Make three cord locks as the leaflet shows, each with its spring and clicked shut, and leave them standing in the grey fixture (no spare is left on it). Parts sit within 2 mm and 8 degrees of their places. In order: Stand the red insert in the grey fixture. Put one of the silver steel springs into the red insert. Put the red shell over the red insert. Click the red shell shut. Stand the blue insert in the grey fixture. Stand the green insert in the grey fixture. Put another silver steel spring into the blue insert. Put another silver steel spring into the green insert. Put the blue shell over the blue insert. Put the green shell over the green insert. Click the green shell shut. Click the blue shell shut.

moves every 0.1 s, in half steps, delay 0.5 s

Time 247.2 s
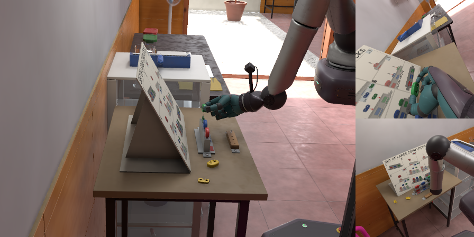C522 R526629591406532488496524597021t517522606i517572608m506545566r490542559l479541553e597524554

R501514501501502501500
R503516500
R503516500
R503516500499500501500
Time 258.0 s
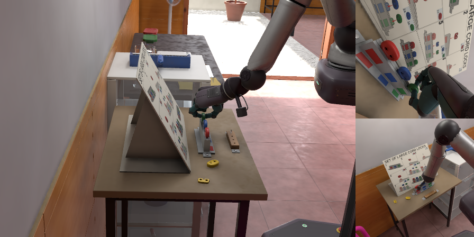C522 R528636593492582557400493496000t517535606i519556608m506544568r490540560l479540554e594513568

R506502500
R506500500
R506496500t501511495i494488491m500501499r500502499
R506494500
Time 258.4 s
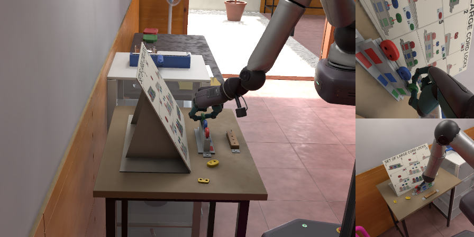C522 R527636593492582557400493496000t518535605i526555609m506544564r490541557l478541552e594513568

hold
hold
Rt504511495i499488492
hold
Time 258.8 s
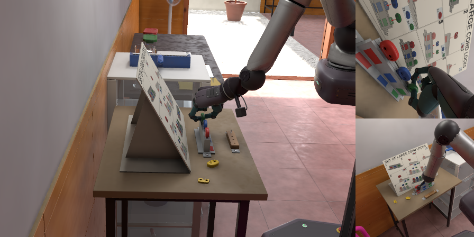C522 R527636593492582557400493497000t518535606i525556609m506545563r490542556l478541551e594513568

R501500501
R501502501
hold
Rt503509496i501491494
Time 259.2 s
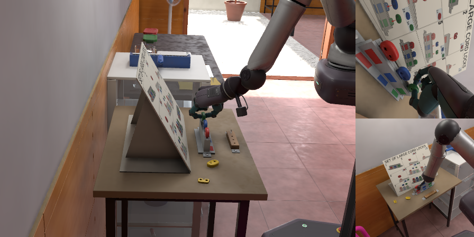C522 R528636593492582557400493496000t517535606i521556608m506545562r490543556l478541551e595512568

Rt501503499i500497499
Rt500499500i500501500
Rt499496500i499503500
Rt500495500i500505499
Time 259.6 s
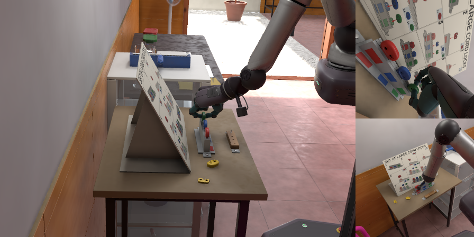C522 R528636593492582557400493496001t518535606i520556608m506545562r490543556l478541551e594513568

Rt500492500i499509499m500499505r500498504l500499502
Rt500497500i498507499m500498507r500499504l501498505
Ri498503500m500498507r500498507l500499504
Ri498500500m500500506r500500504
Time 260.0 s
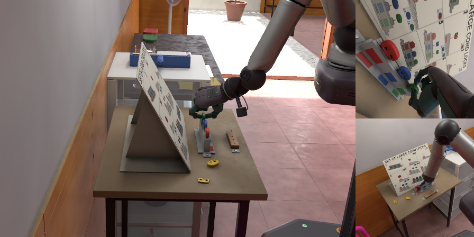C522 R528636593492582557400493496003t518533606i521558609m506545562r490543556l478541551e594513568

Rm500500505r500501503l500500502
Rr500500502
Rr500500502
Rl500500502
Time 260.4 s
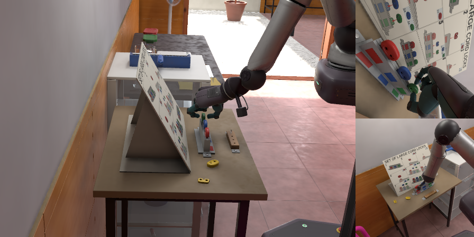C522 R528636593492582557400493496012t517528606i519566607m506543569r490541561l478540555e594513568

Rr500499501
Rr500499501
R503498497r500499501l501500501
R501498490
R503498477
R503500463
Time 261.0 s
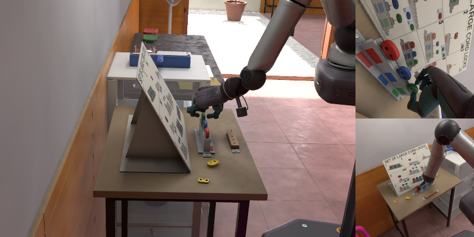C522 R528636593492582557400493496011t517528606i518565608m506543574r490541565l478540559e594513568

R506500449
R504500439
R504498442e510508479
R504498453
R503498469
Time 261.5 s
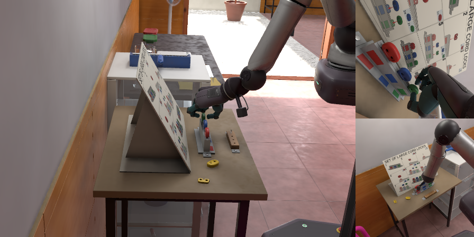C522 R528636591492582557400493496011t517528606i518565608m506543574r490540566l479540559e595513567

R503498480
hold
hold
hold
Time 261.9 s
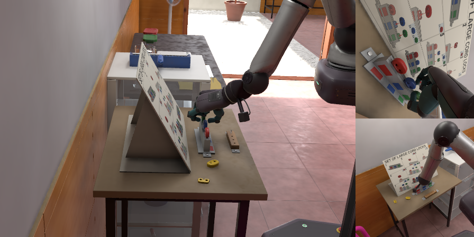C522 R528636581492582557400493496011t517528606i518565608m506543574r490540566l479540559e596514564

hold
hold
R503498500t500505500i500495500
hold
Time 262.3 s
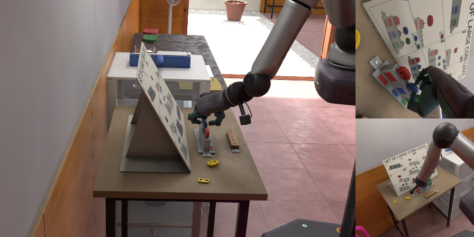C522 R528636578492582557400493496011t517528606i518565608m506543574r490540566l479540559e597514563

Ri500495500
Rt500502500i501495500
Ri501495500
Rt500502500i501495500
R501498501t500499500i500499500
Rt500503498i500497498m500500499r500500499l500500499
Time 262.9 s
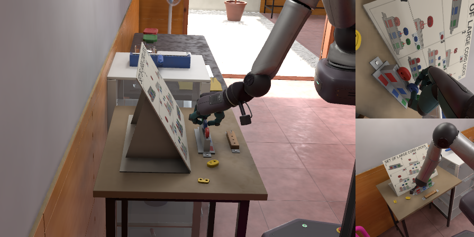C522 R528636577492582557400493496004t518533606i518561608m506543574r490540566l479540559e597514563

Rt501508495i501493495m500500497r500500497l500500497
Rt502511494i502490494
Rm500500497r500500497l501500497
R501500501t501511495i502489494m500500497r500500497
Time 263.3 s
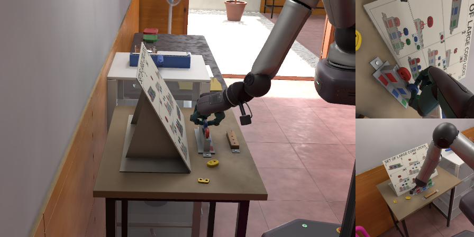C522 R528636577492582557400493496002t517533607i519557608m506543574r490540566l479540559e597514563

R503502500m500500497r500500497l501501498
R503504500m500500497r500500497l500500498
R503504500m500500497r500500497l500500498
hold
